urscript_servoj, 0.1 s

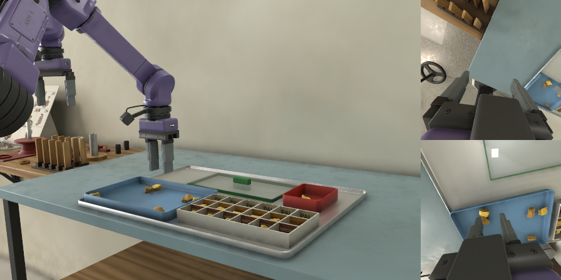R joints 142 -12 -22 103 45 -56 2, 496 -332 72, -1 -1 -100, -34 -94 1, 40. L joints 136 -9 28 56 16 -97 57, 586 39 229, 0 0 -100, 0 -100 0, 94. Torso joints 684. Base. Camera -494 -815 327, 93 33 -17, 33 -94 -3
servoj([2.4780, -0.2082, -0.3877, 1.8043, 0.7883, -0.9696, 0.0352]) # right
rq_move(148) # right
servoj([2.3709, -0.1496, 0.4811, 0.9860, 0.2780, -1.6855, 1.0010]) # left
rq_move(0) # left
set_torso([0.684])
set_base([0.000, 0.000, 0.0000])

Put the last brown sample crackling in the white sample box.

servoj([2.4816, -0.2005, -0.3395, 1.7811, 0.7496, -0.9647, 0.0994]) # right
set_base([0.000, 0.000, 0.0001])
